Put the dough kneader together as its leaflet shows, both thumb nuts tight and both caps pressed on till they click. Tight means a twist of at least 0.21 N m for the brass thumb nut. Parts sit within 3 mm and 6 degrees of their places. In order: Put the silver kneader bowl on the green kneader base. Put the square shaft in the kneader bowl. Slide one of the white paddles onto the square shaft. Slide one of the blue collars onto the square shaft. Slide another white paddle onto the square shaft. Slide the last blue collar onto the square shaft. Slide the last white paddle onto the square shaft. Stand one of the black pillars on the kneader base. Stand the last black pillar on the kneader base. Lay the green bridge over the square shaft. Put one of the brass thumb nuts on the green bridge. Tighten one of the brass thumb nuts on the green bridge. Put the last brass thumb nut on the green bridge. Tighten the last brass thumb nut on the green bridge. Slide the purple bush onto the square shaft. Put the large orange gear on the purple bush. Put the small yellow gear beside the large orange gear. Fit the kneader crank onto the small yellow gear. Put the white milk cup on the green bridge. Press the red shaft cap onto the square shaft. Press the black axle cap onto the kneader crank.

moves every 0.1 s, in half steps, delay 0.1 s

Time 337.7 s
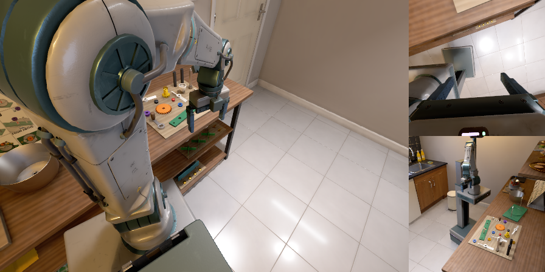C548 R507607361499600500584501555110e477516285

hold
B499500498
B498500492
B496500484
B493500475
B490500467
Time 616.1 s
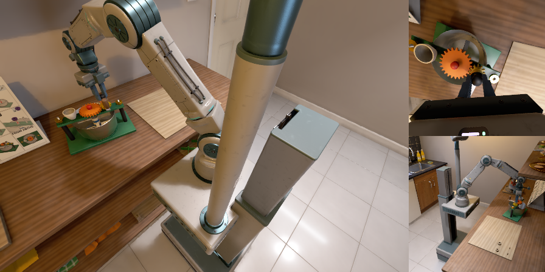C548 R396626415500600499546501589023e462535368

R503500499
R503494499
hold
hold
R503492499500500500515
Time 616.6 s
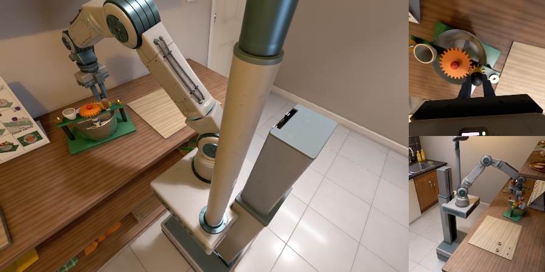C548 R396626415501600498546501589023e462534368

R503492499498500499510
hold
hold
hold
R500488500
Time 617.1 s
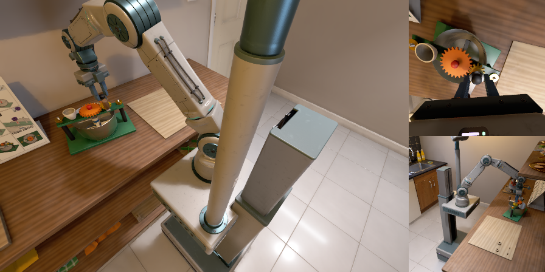C548 R396625415501600498546502589033e462534369

R500474500
R500450500
R505434498500500500519
R524428487
R548438474500502500526
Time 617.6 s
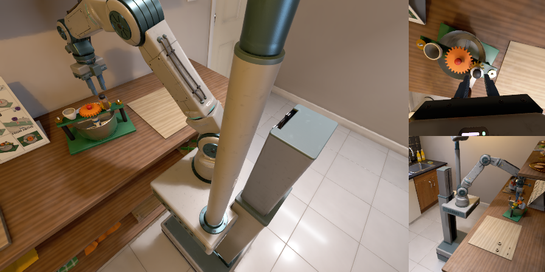C548 R397614414501600498546501589052e467531367

R563448465
R564458466500500500507
R549472474
R532484484
R512494492
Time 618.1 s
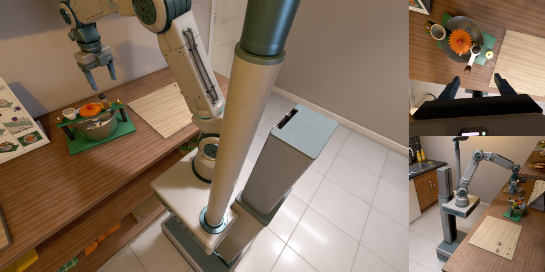C548 R411603407500600498546502589080e482522362

hold
hold
hold
hold
hold
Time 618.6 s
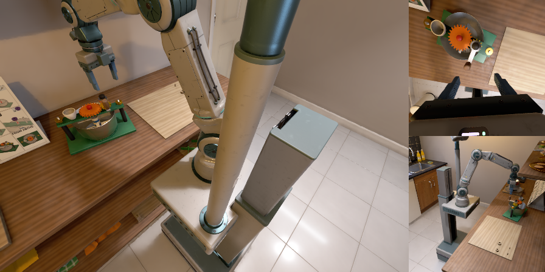C548 R411603406501600498546502589080e482522361

hold
hold
hold
hold
hold
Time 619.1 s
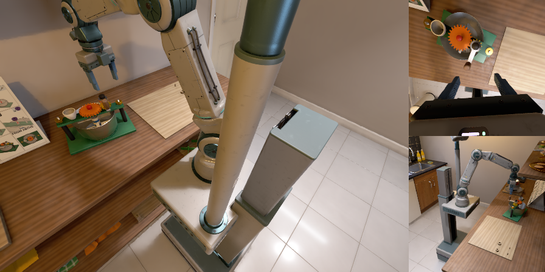C548 R411603406501600498546502589080e482522361

done
